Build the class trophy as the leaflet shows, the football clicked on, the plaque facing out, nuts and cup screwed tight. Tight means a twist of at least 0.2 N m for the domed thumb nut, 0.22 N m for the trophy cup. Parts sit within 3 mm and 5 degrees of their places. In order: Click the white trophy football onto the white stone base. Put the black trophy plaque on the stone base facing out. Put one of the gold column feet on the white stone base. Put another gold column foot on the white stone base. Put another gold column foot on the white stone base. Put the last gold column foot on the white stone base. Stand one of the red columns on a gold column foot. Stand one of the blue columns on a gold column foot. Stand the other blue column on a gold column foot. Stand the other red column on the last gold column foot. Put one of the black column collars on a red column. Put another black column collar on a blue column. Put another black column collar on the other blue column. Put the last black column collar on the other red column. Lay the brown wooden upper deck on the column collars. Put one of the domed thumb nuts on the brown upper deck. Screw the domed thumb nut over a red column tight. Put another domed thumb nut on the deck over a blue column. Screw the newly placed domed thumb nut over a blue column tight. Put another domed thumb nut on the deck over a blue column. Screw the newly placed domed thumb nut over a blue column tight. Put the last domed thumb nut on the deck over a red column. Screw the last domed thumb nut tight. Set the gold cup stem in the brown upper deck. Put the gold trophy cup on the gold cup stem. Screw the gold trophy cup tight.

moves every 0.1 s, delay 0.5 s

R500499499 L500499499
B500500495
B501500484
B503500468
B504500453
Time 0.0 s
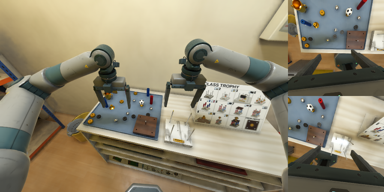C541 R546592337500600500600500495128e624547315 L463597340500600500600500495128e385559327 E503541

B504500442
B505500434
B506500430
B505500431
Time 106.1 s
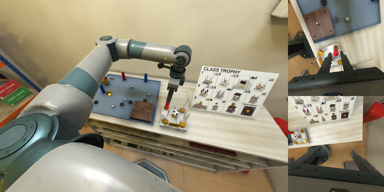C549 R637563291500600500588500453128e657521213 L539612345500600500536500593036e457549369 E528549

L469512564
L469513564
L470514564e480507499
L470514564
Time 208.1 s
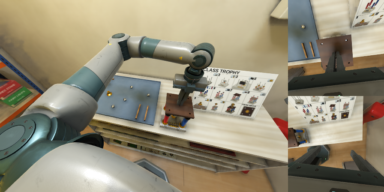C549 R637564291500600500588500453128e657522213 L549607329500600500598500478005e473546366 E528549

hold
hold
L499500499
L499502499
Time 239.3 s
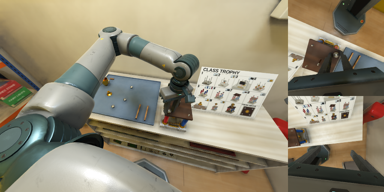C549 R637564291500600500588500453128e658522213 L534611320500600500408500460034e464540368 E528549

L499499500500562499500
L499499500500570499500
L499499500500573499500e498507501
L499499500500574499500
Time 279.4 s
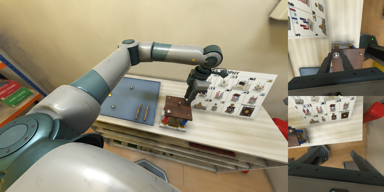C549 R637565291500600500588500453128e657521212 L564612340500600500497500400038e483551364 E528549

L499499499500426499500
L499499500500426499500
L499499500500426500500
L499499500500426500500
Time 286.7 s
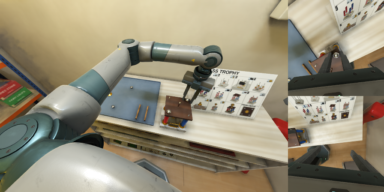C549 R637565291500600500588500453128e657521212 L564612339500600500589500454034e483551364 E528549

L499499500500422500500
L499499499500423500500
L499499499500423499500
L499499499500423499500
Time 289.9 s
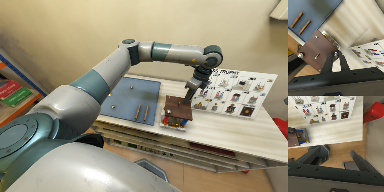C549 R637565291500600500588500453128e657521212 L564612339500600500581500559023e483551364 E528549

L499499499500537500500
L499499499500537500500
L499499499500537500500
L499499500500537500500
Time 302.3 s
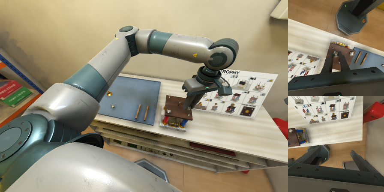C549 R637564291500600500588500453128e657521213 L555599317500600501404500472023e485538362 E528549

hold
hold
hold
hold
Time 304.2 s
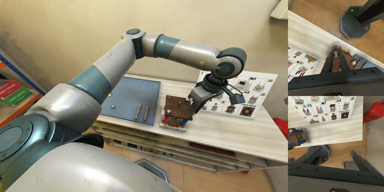C549 R637564291500600500588500453128e657521213 L559604313500600500409499459023e490540360 E528549

hold
hold
hold
L499501499499522500500
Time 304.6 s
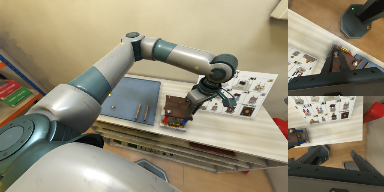C549 R637564291500600500588500453128e657521212 L558609314500600501409500459023e488543361 E528549

L499501499500545500500
L499501499500565501500
L499501499500573501500e501504500
L499501499500577501500
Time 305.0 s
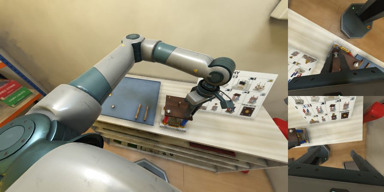C549 R637564291500600500588500453128e657521212 L559611314500600501409501458023e488545361 E528549

L499501499500578501500
L499501499500578501500
L499501499500578501500
L499501499500578501500
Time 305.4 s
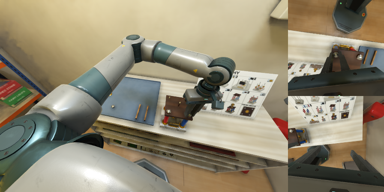C549 R637564291500600500588500453128e657521212 L559611314500600501400500504023e488546361 E528549

L498501498500579501500
L498501499500579501500
L498501499500579500500
L498501499500578500500
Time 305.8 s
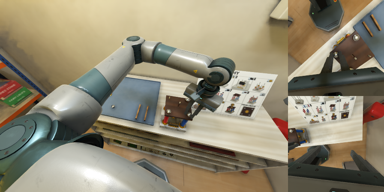C549 R637565291500600500588500453128e657521213 L559611314501600501438500578023e488547361 E528549

L498501499500578500500e500503500
L498501499501578501500
L498501499501578500500
L498501499501579500500
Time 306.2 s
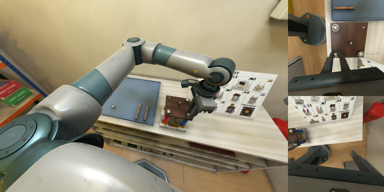C549 R637565291500600500588500453128e657521212 L559611314500600500519500598023e489548361 E528549

L498501500500579500500
L498501500500579501500
L498501500500578501500
L498501500500577500500
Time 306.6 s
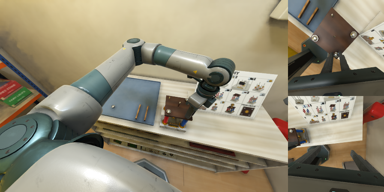C549 R637565291500600500588500453128e657521213 L559611314500600500587500550023e489549361 E528549

L498501500500576500500
L498501500501575500500
L498502500501575500500
L499502500501575500500
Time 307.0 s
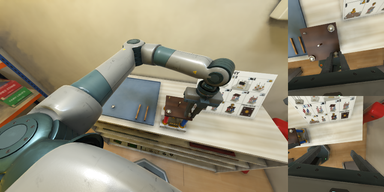C549 R637565291500600500588500453128e657521213 L559611314500600500594500466023e489550361 E528549

L499502500501575501500
L499501500501560501500
L499501500500538500500
L499501500500518500500
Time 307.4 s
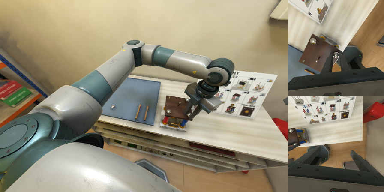C549 R637565291500600500588500453128e657521212 L558611314501600500538500407023e488551361 E528549

hold
hold
hold
hold
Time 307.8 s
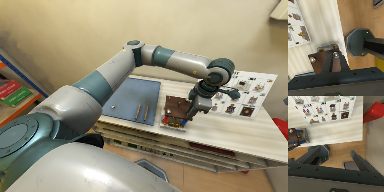C549 R637565291500600500588500453128e657521212 L558611314500600500464500407023e489551361 E528549

L499499500
hold
hold
hold
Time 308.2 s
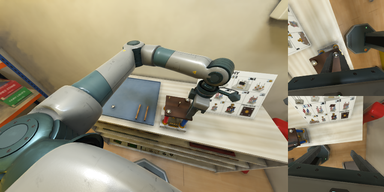C549 R637565291500600500588500453128e657521212 L558611314500600500455500410023e489551362 E528549

L499500499500478500514
L499501499500455500511
L499500499500436500500
L499499499500429499500
L499498499500427499500
L499498499500426499500
L499498499500426500500
L499498499500426500500
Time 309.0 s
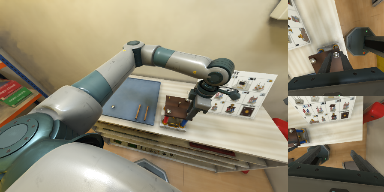C549 R637565291500600500588500453128e657521212 L558612314500600500473500404034e489552361 E528549

L499499500500426500500
L499499500500426499500
L498499500500426499500
L498499500500426499500
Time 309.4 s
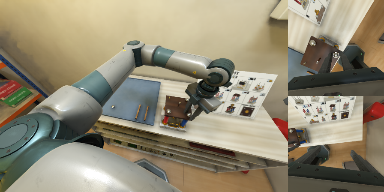C549 R637565291500600500588500453128e657521212 L559611314500600500550500413034e489551361 E528549

L498499499500426499500e499498501
L499499499500426499500
L499499499500426499500
L499499499499426499500
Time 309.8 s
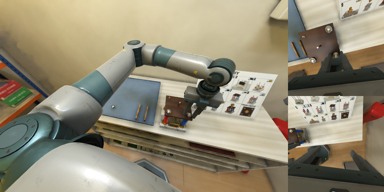C549 R637565291500600500588500453128e657521212 L559611314500600501597500477034e489551361 E528549

L499499500499426499500
L499499500499426500500
L499500500500426500500e500495500
L499500499500426500500
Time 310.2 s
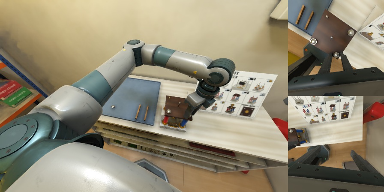C549 R637565291500600500588500453128e657521212 L559611314500600501583499556034e489550361 E528549

L498499499500426500500
L498499499500426500500
L498499500500426500500
L499499500500426499500
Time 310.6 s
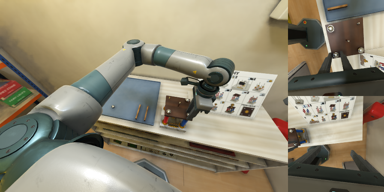C549 R637565291500600500588500453128e657521212 L559611314500600500515500599034e489550361 E528549

L499499500500426499500
L499499499500426500500
L498499499500426500500
L499499499500430500500
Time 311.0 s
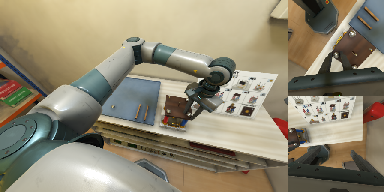C549 R637564291500600500588500453128e657521213 L559611314500600500438500578034e488548361 E528549

L499499500500449500500
L499499500500471500500
hold
L498499499500500500466
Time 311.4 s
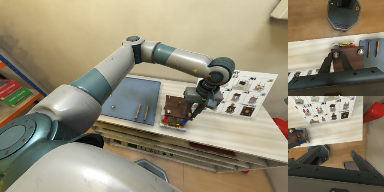C549 R637564291500600500588500453128e657521212 L559611314500600500400500508034e488547361 E528549

L498499499500522500500
L498499499500544500500
L499499499500562500500
L498500499500570500500
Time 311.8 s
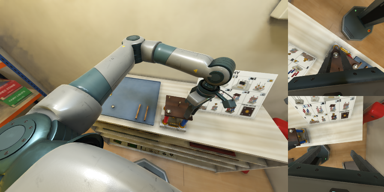C549 R637564291500600500588500453128e657521213 L559611314500600500414500448034e488546361 E528549

L498500499500573500500
L498500499500574500500
L498500499500574500500
L498500499500574500500
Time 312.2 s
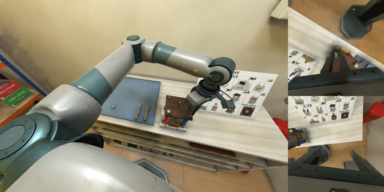C549 R637564291500600500588500453128e657521212 L559611314500600500407500463023e488547361 E528549

L498500499500574500500
L498500499500574500500
L498500499500574500500e500500500
L498500499500574500500
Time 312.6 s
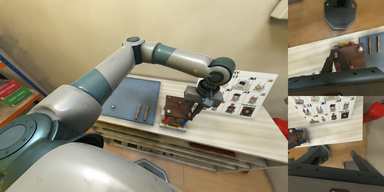C549 R637564291500600500588500453128e657521212 L559611314500600500408500539023e488548361 E528549

L498500499500574500500
L498500500500574500500
L498500499500574500500
L498500499501574500500
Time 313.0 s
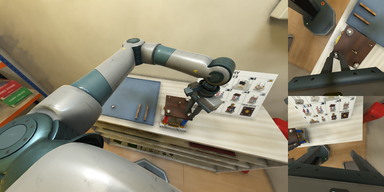C549 R637564291500600500588500453128e657521212 L559611314500600500466500594023e488549361 E528549

L498500499501574500500
L498500499501574500500
L498500499500574500500
L498500499500574500500
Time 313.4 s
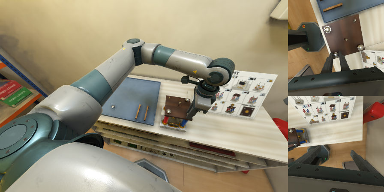C549 R637565291500600500588500453128e657521212 L559611314500600500546500589023e488550361 E528549

L498500499500575500500
L498500500500575500500
L498500500500574500500
L498500500500574500500
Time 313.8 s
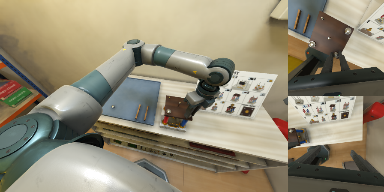C549 R637565291500600500588500453128e657521212 L558611314500600500596500527023e488550361 E528549

L499500500501574500500
L499500500501574500500
L499500499501574500500
L499500499501570500500
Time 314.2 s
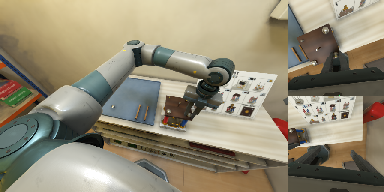C549 R637565291500600500588500453128e657521212 L559611314500600500585500447023e488551361 E528549

L499500499501551500500
L499500499501530500500
hold
hold
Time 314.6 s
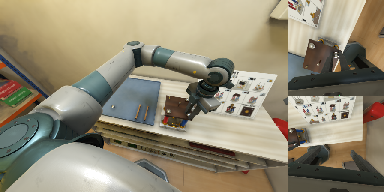C549 R637565291500600500588500453128e657521212 L559611314501600500519500402023e488552361 E528549

hold
hold
hold
L499500499500476500515
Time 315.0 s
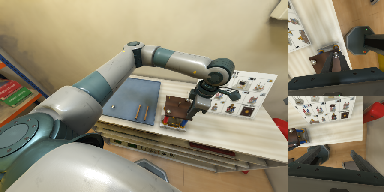C549 R637565291500600500588500453128e657521212 L559611314500600500458500409023e489552361 E528549

L499500499500454500511
L499500499500435500500e499497501
L499499500500429500500
L498498500500427500500
